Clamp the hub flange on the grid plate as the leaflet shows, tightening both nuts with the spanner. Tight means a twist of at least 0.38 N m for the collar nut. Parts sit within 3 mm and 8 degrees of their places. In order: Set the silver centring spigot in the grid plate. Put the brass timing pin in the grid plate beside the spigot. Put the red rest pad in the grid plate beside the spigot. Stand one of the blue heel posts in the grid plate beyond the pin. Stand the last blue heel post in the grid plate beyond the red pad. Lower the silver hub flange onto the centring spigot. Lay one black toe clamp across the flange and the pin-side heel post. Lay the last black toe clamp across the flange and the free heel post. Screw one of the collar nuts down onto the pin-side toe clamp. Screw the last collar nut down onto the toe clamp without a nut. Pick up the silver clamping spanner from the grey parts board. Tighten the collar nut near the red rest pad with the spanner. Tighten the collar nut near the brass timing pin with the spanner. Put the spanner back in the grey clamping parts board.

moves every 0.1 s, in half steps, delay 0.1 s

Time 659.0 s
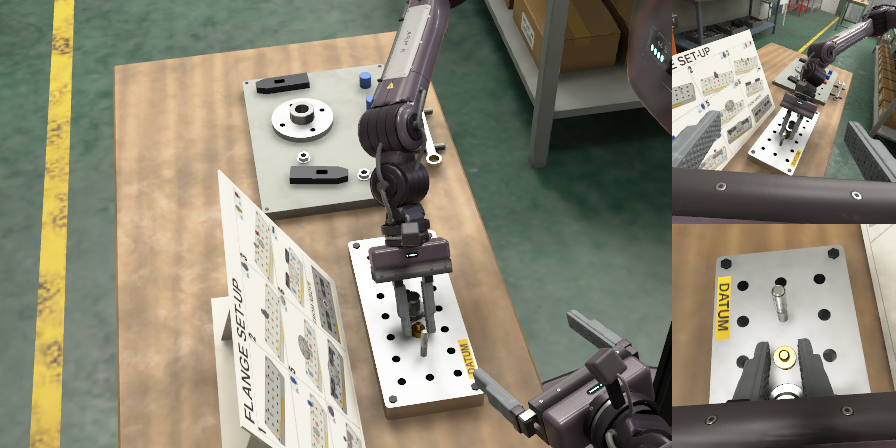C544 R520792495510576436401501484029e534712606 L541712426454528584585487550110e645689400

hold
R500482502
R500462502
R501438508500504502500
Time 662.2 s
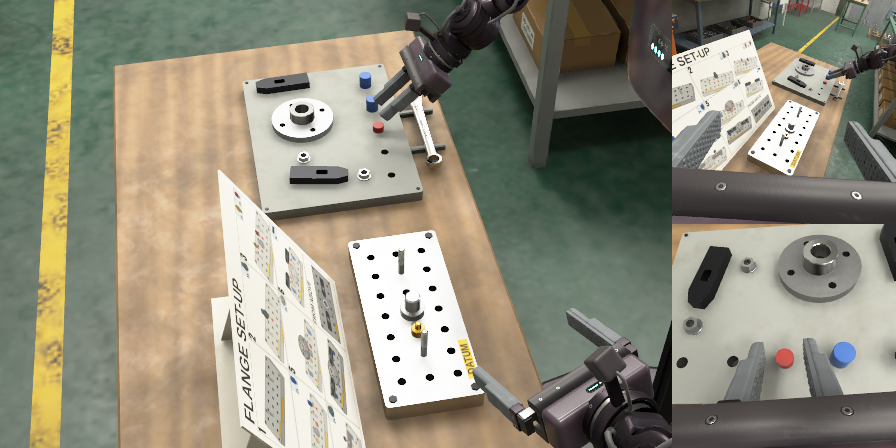C544 R509785614427567485479500598033e571668649 L541712426454528584585487551110e645689400

R502500498
hold
R502500498
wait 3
R496508499
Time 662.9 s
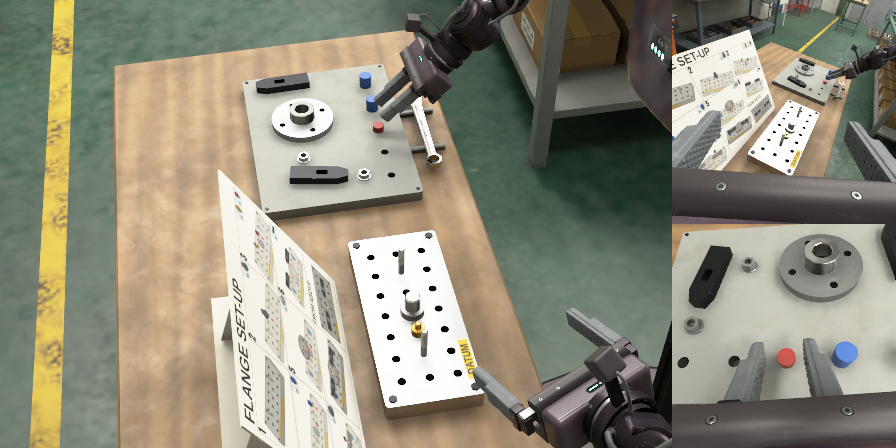C544 R509786614427567485479500598033e571668649 L541712426454528584585487551110e645689400

R490518498
R490528498
R492536497498498500500
R496530499
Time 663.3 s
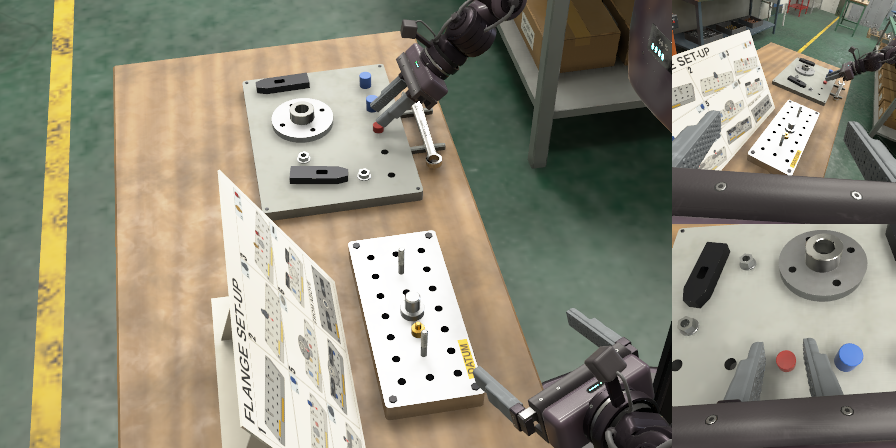C544 R507790613427567485479500598033e568674648 L541712426454528584585487551110e645689400

R500520502
R502510502
hold
hold
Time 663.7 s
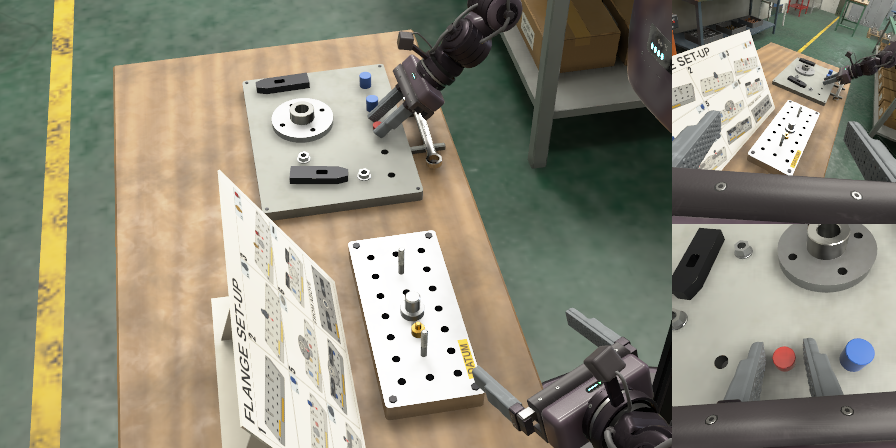C544 R507795613428567484479501598033e567677648 L541712426454528584585487551110e645689400

R502498500500500500467
hold
hold
hold
hold
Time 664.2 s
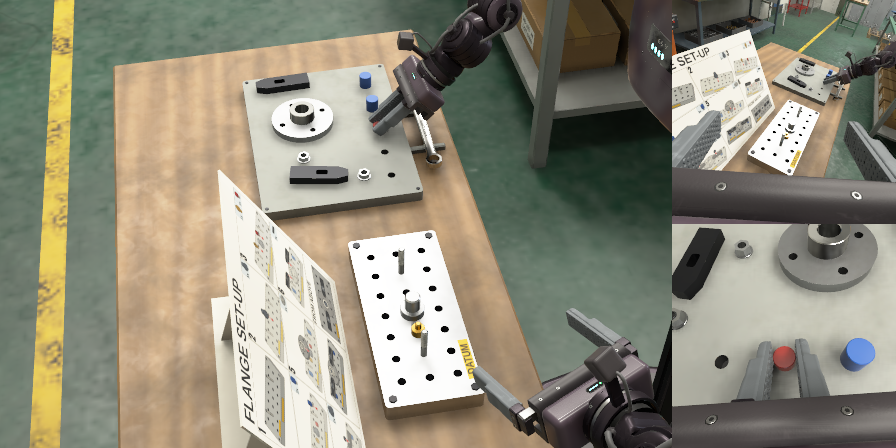C544 R507794613428567484479501598018e567677648 L541712426454528584585487551110e645689400

hold
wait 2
R502484500
R502466500
R503446496
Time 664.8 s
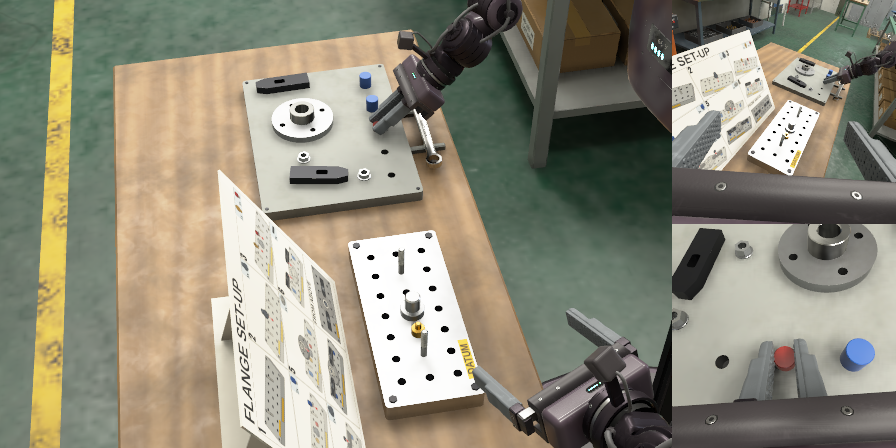C544 R507793613428567484479501598017e567676648 L541712426454528584585487551110e645689400

R504434487500494502500
R505434460500482502500
R505442434500472500500
R507458410500462500500e514480500
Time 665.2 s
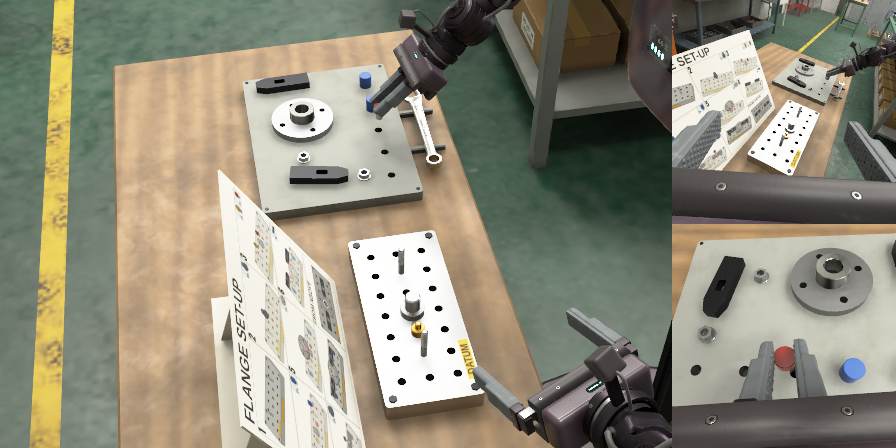C544 R507781609428567480473500596017e572665649 L541712426454528584585487550110e645689400

R510474392500454500500e504500501
R511480384500450500500e498510502
R515484385498450500500
R515484385498450500500
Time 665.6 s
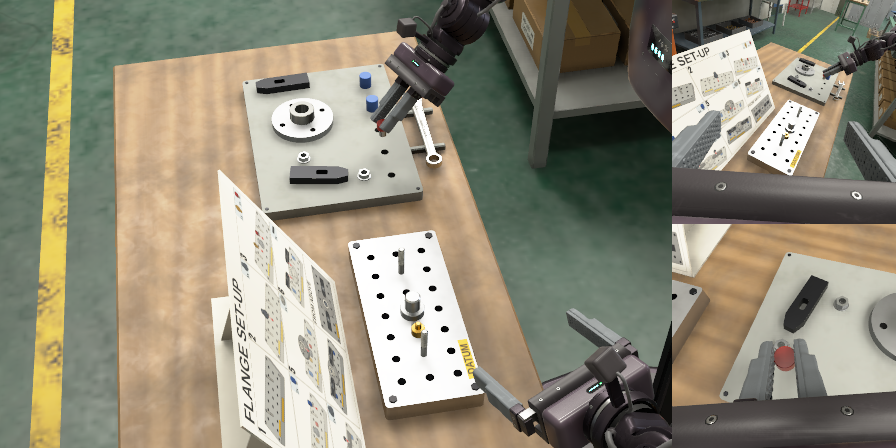C544 R509773583441567455439500579017e573664649 L541712426454528584585487551110e645689400

R515488385500448500500
R515488385500448500500
R515490385500450500500
R517492387500450500500
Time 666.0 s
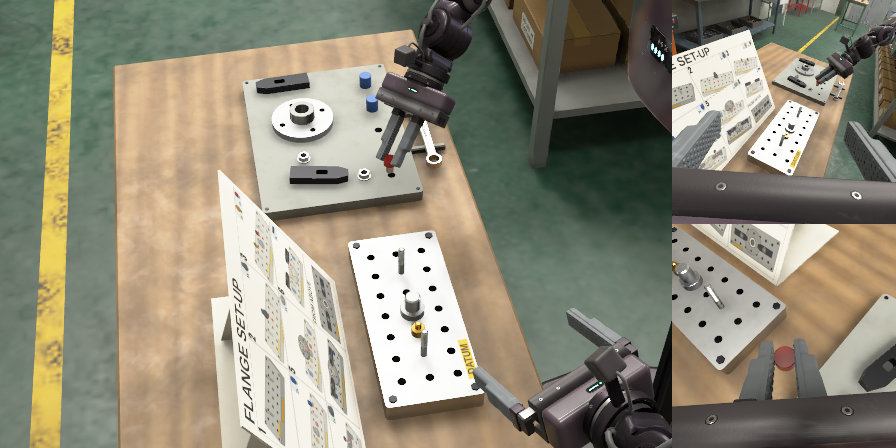C544 R511771557463567436414500550017e567674648 L541712426454528584585487551110e645689400

R516494389500450500500
R516496389500450500500
R516498391500450500500
R516506401500452500500e430570434
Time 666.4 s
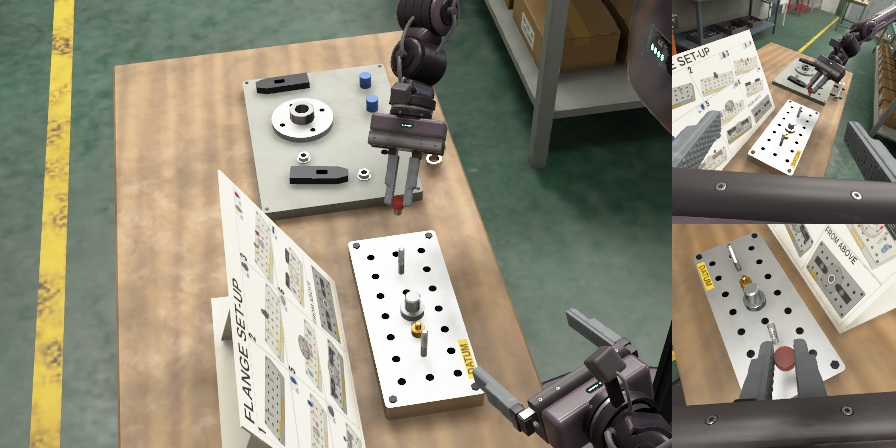C544 R514770535486567427402500519017e558686643 L541712426454528584585487551110e645689400

R515518413500458500500
R511542437500470500500
R510566463500484500500
R506564487500494500500
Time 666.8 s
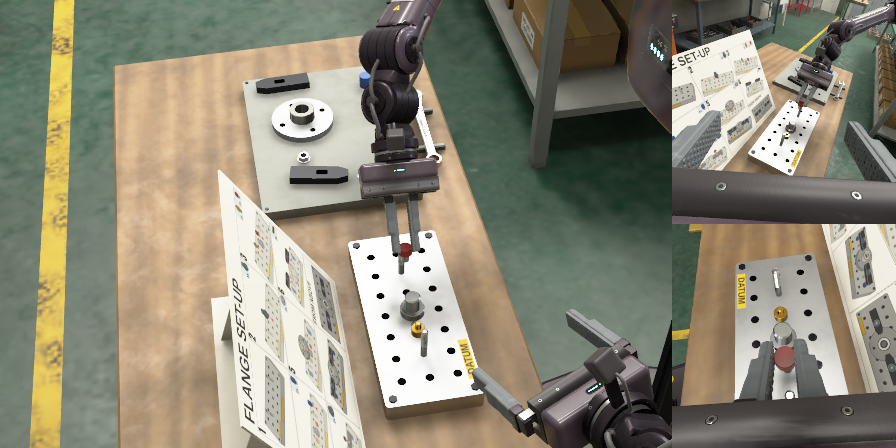C544 R516775516509567426401500488017e545700629 L541712426454528584585487551110e645689400

R502548500500498500500
R501524504
hold
hold
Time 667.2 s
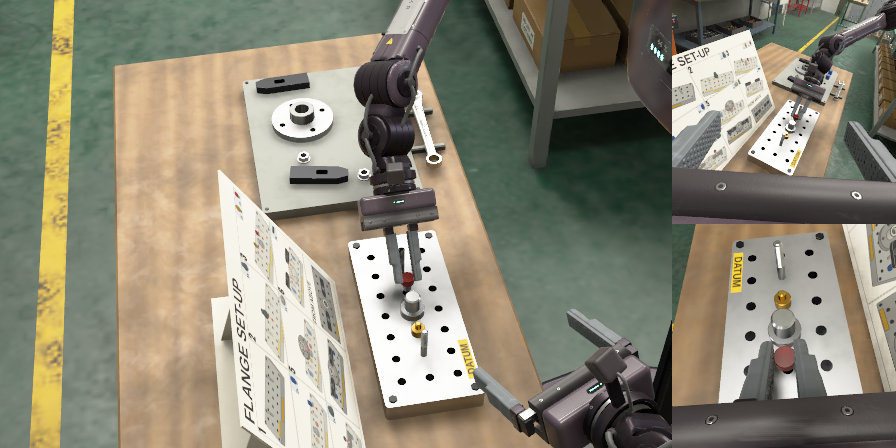C544 R516786514512567426401500485017e543706624 L541712426454528584585487550110e645689400

R502506502
R499512504
R501516504
R501518504
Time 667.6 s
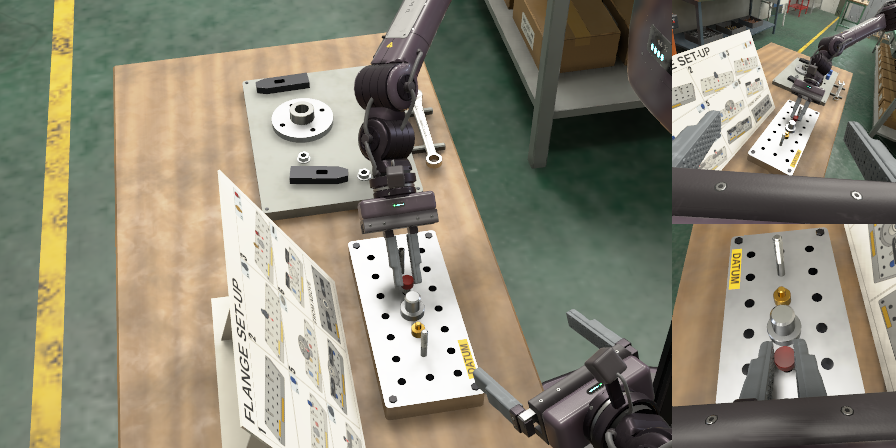C544 R516789514512567427401500485017e543707623 L541712426454528584585487551110e645689400

R502518502
R502516500
R502510500
hold
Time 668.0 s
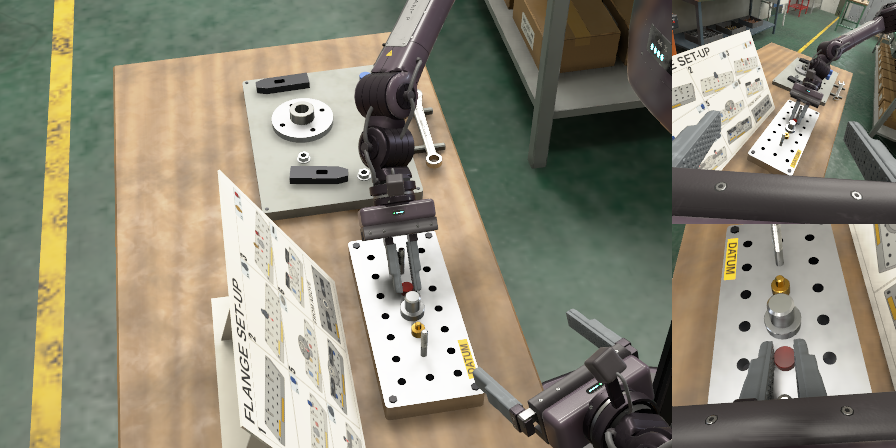C544 R516792514512567426401500485017e543708622 L541712426454528584585487550110e645689400

R502500502
hold
R502500502500500500512
hold
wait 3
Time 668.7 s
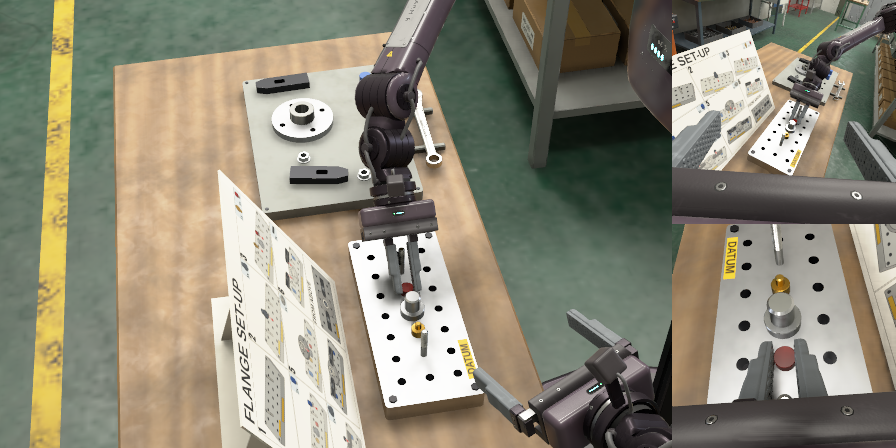C544 R517792514512567427401500485029e543708622 L541712426454528584585487550110e645689400

hold
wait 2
R500480500
R502460502
R500438510500504500500
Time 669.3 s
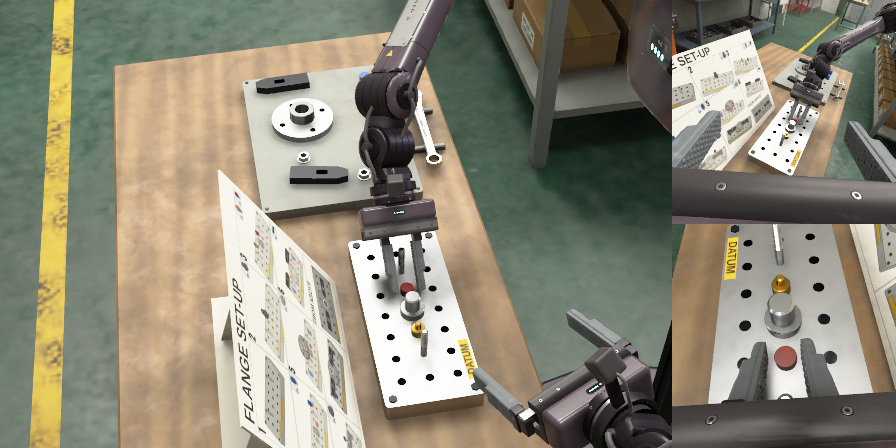C544 R516789514511567426401500485029e543706623 L541712426454528584585487550110e645689400

R498424522500512500506
R494436548498528500500
R492460574498542500500
R490482596498552500500
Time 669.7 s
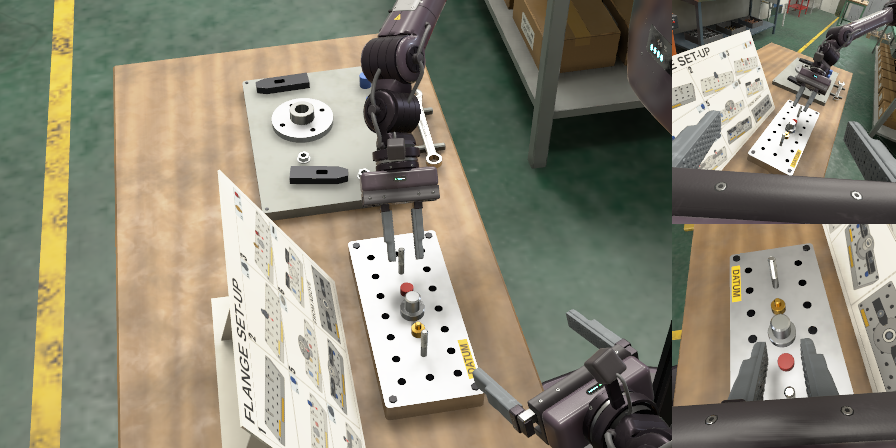C544 R515776522500567426400500500035e551696636 L541712426454528584585487550110e645689400

R484492605496558501500
R484498609496562501500
R485500611498562502500
R487502611498562502500
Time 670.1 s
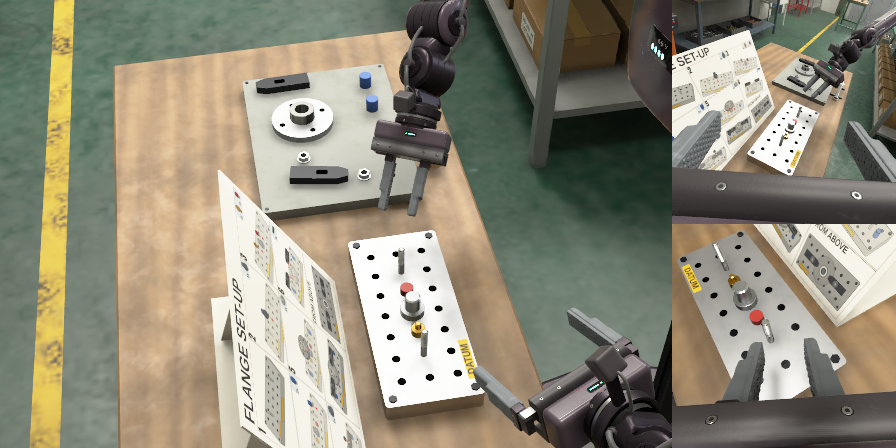C544 R512774545467565432410500543035e563680646 L541712426454528584585487550110e645689400

R485502613498562502500
R487502615498562502500
R488502618500564502500
R490504618500564502500
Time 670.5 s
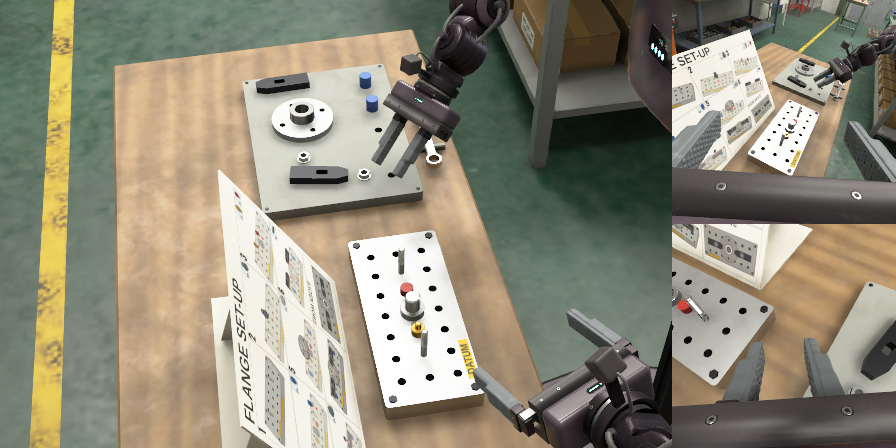C544 R510774566442564450435500576035e567672648 L541712426454528584585487551110e645689400

R490506618499562504500
R490506620499562504500
R492508620500562502500
R494508621502562502500e506508501
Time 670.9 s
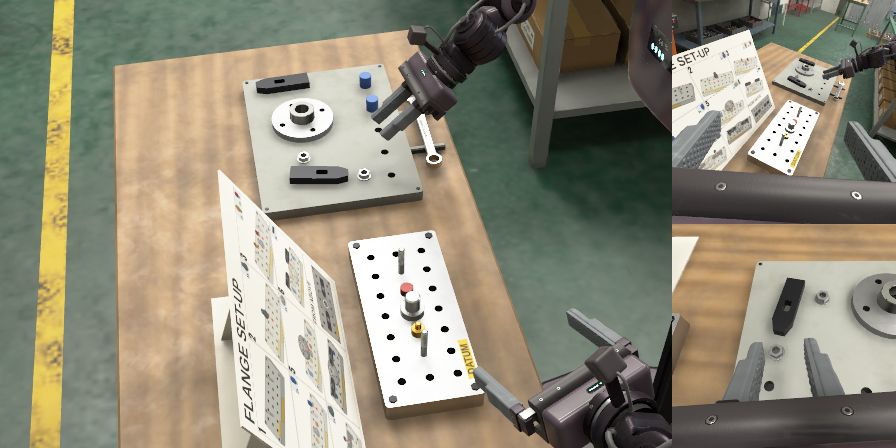C544 R508775593424563482477500597035e568669648 L541712426454528584585487551110e645689400

R497510617502560502500
R498522607500548502500
R499536593502534502500
R499536567502518500500
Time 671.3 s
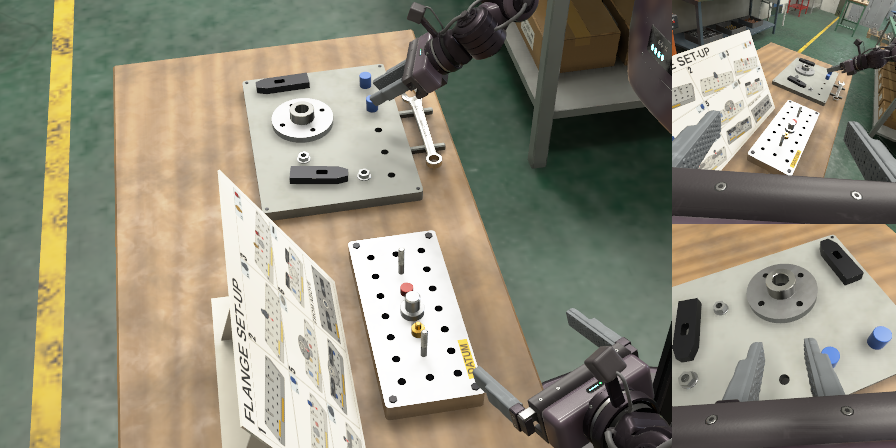C544 R507779621423562517522500597035e568671648 L541712426454528584585487551110e645689400

R499530540500508500500
R501516520
hold
hold
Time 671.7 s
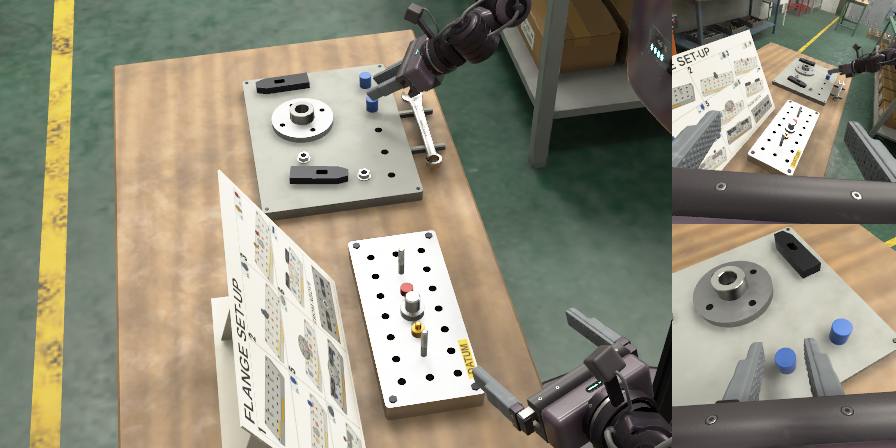C544 R507785629424562522528500596035e568673648 L541712426454528584585487551110e645689400

hold
R496508499
R492518501
R489528502
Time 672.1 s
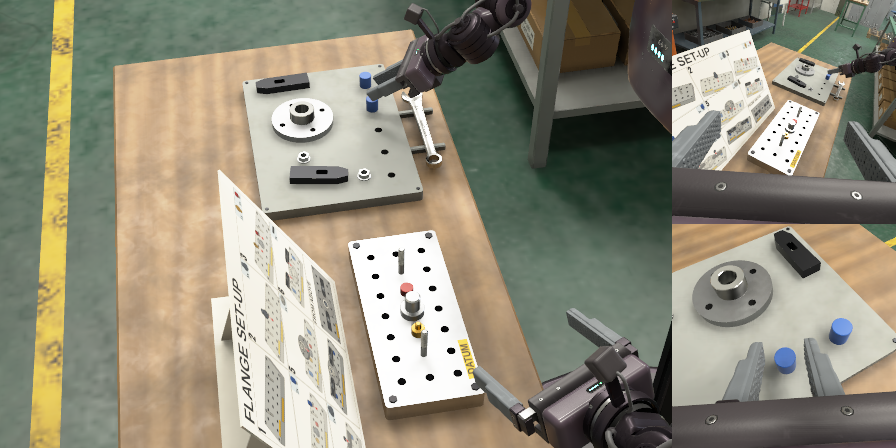C544 R506786628424562522528500596035e567675648 L541712426454528584585487551110e645689400

R491536503
R496532501
R502520500
R504508501
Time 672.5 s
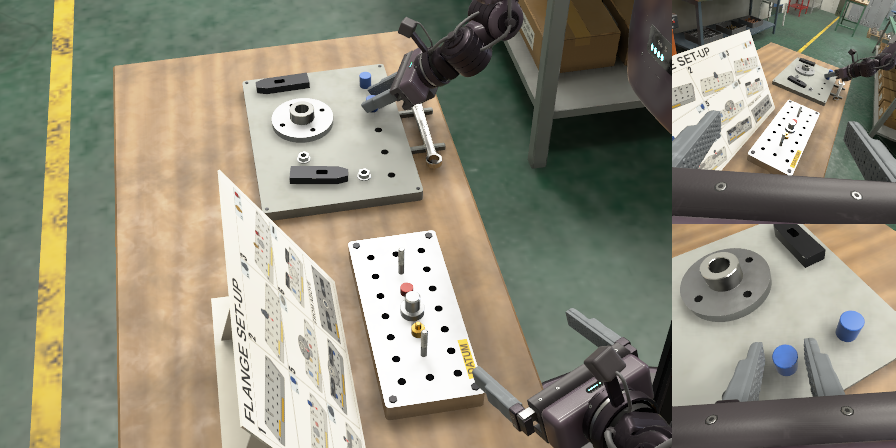C544 R504792629424562522528500596035e566680647 L541712426454528584585487551110e645689400

hold
R502500500
R502500500500498500465
hold
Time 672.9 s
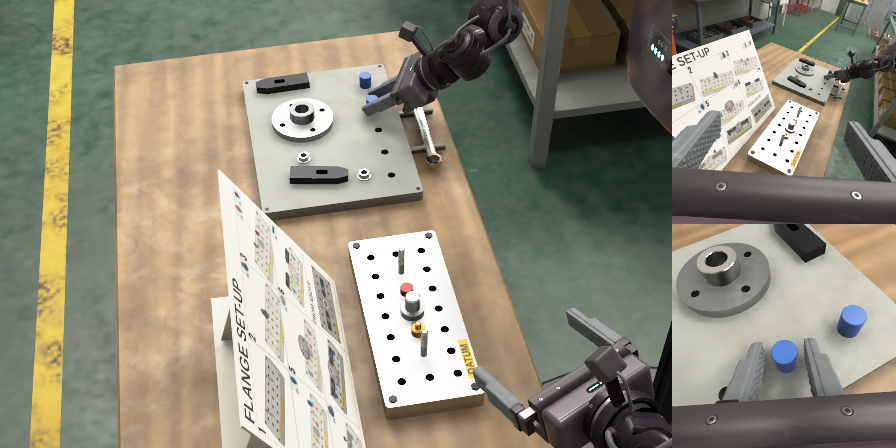C544 R505794629424562522528500596035e565681647 L541712426454528584585487551110e645689400

hold
hold
hold
hold
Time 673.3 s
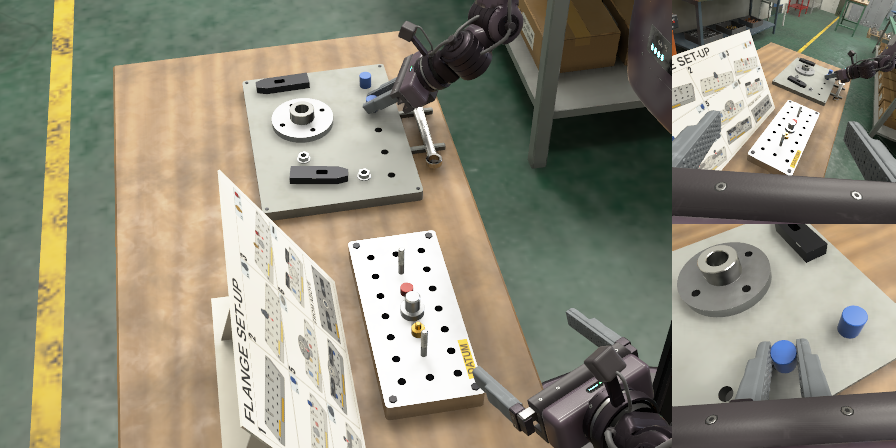C544 R505794629424562522527500596021e565681647 L541712426454528584585487551110e645689400

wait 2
R502484500
R502468500
R501448496
R502436488
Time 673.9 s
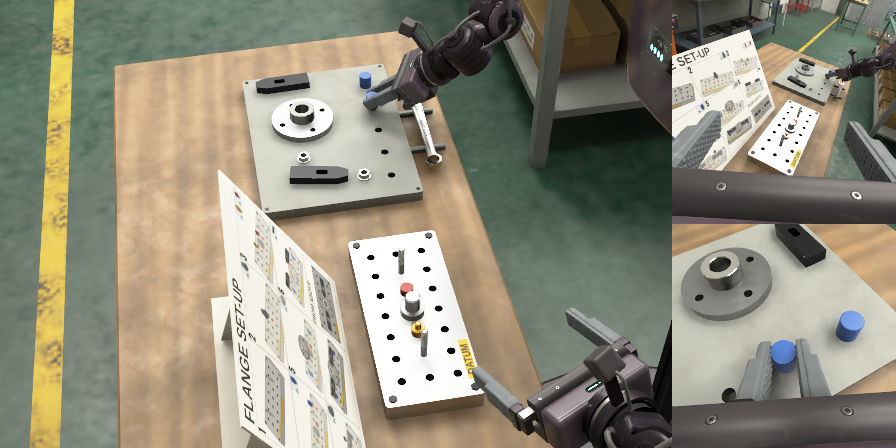C544 R505789629424562522528500596021e567675648 L541712426454528584585487551110e645689400

R506436466500496500500
R508444440500492500500
R510460416500488502500
R512478405500486502500
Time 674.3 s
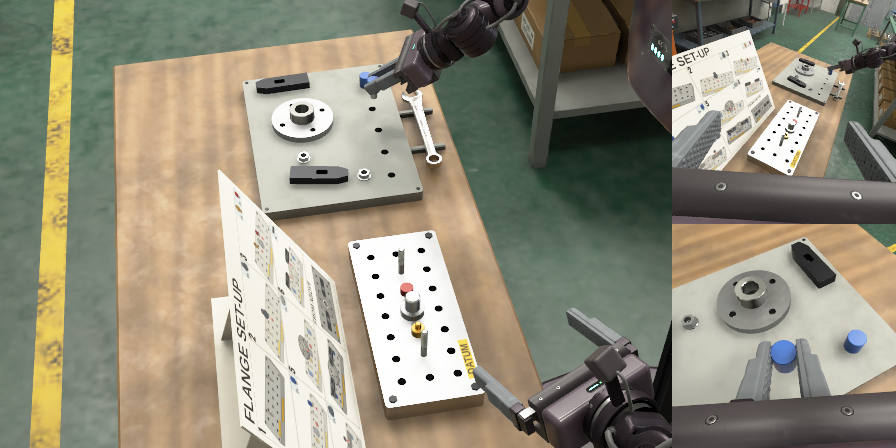C544 R505776619424562519524500597021e569669648 L541712426454528584585487551110e645689400

R513488397500484500500
R512490392500484500500
R514488393500484502500
R514488393500484502500
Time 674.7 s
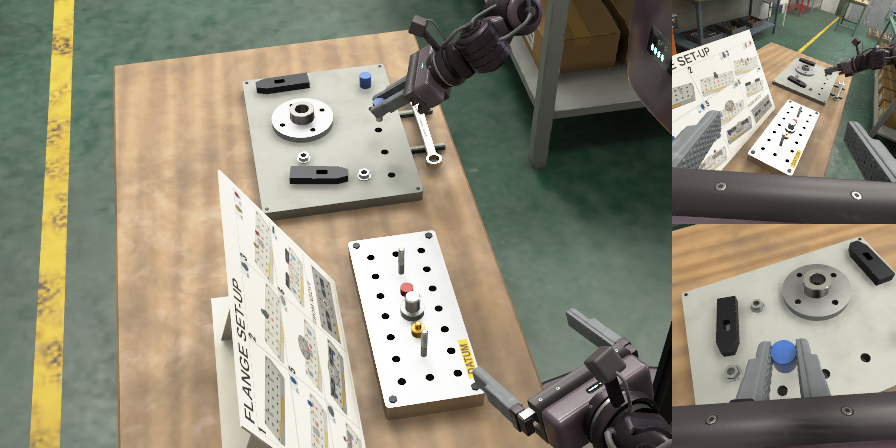C544 R507774599422562511514500599021e566676648 L541712426454528584585487551110e645689400

R514490391500484500500
R514490391500486500500e469590464
R514492391500486502500
R514492391500484502500
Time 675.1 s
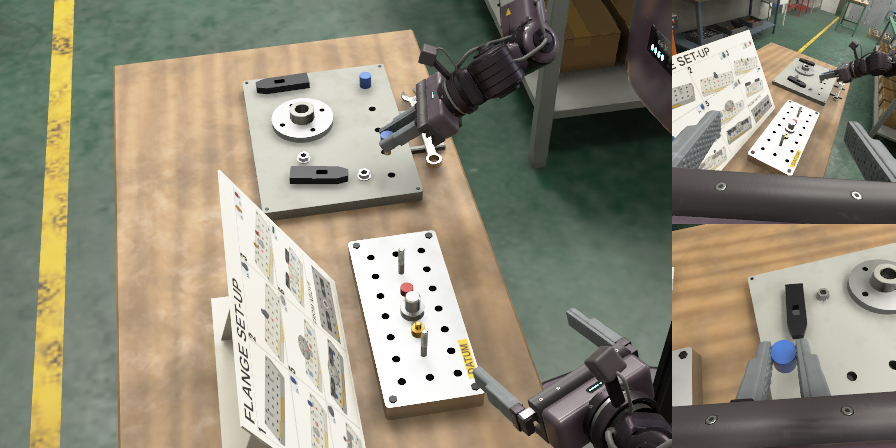C544 R510771572421562501501500600021e559700640 L541712426454528584585487551110e645689400

R516494393500484500500
R514492391500484500500
R516492391500484502500e505600424
R516494391500484502500e537606425
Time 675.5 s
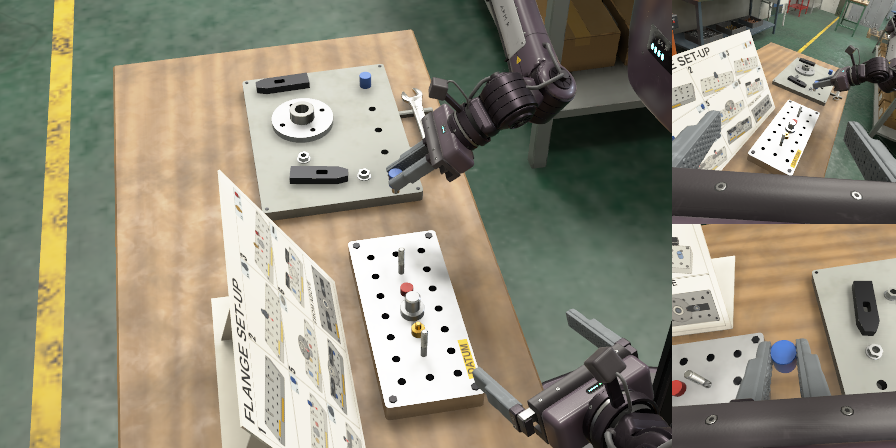C544 R512770547422562491489500599021e556721624 L541712426454528584585487551110e645689400

R516496395500484500500e545594424
R516496395500484500500e511560423
R514496395500482502500e475530419
R512496392500482500500e459514416
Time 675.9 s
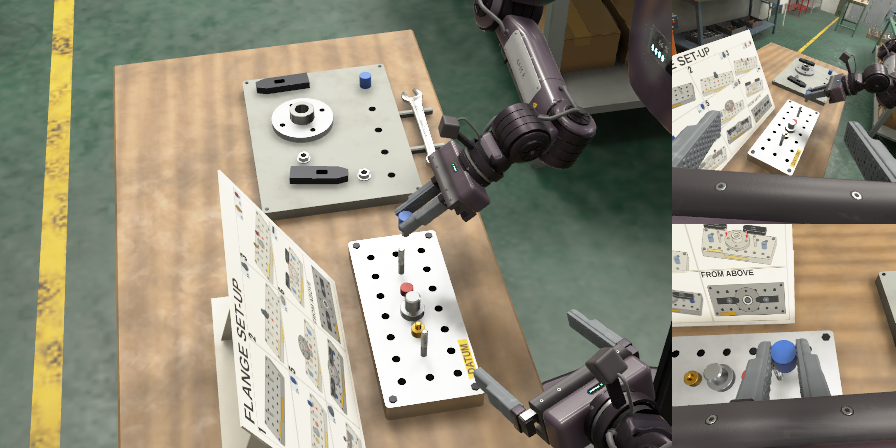C544 R515770523423562482477500597021e559735607 L541712426454528584585487551110e645689400

R516496393500484500500e460508414
R518494393500486500500e468506412
R520494394500486500500e471500420
R519498398500484500500e468490434
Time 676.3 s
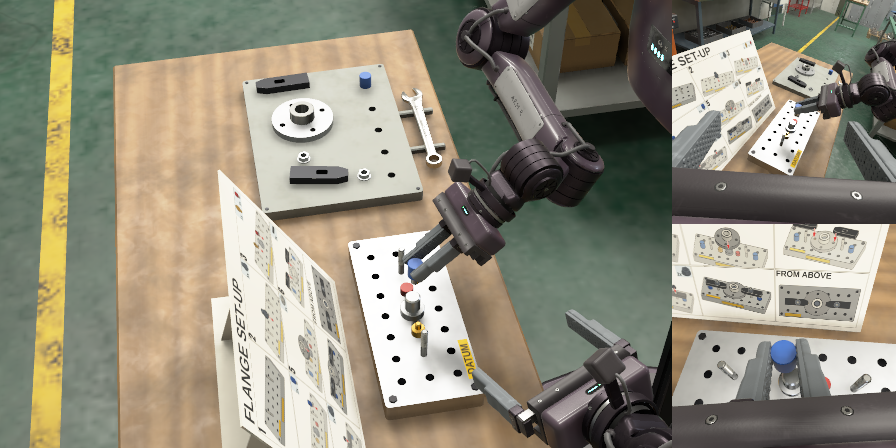C544 R517770502425561474467500594021e553737592 L541712426454528584585487550110e645689400

R517506408498486500500e476488451
R516520417498488500500e491496466
R512544441500490500500e513510484
R509564469500492498500e533524499
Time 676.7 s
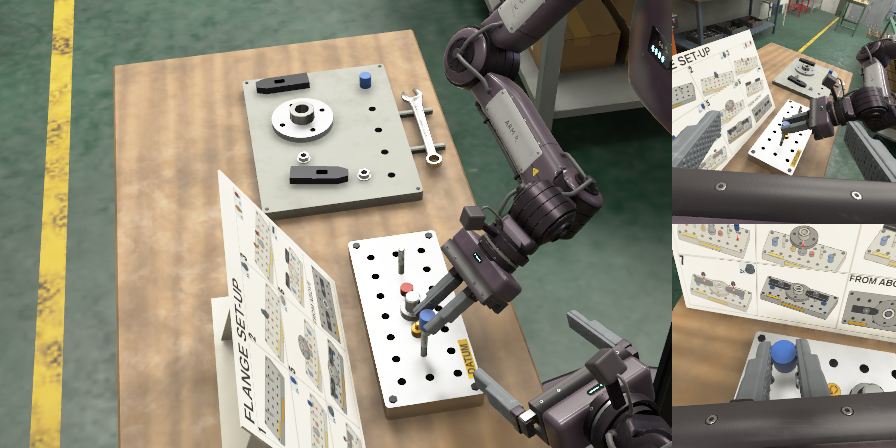C544 R519772480428561467458499591021e548735579 L541712426454528584585487551110e645689400

R508562489498496498500
R506546501
R503524505
R501508504
